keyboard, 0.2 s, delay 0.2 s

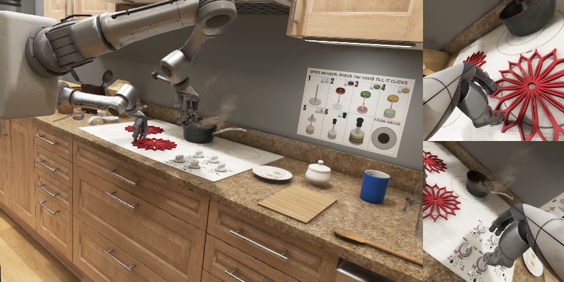R -79 253 1274, 0 100 0, 52 0 85, 47, tips 13 19 134, 26 82 136, 7 83 135, -11 43 71. L -294 406 1528, -1 100 0, -25 0 -97, 49, tips 13 -18 134, 24 -84 136, 7 -83 135, -12 -84 131. Base. Camera 424, 3 25 97, 99 -10 0

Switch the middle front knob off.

R> x1 L> d24 s11 z3 thumb 0 1 0 index 0 -2 -1 middle 0 -2 0
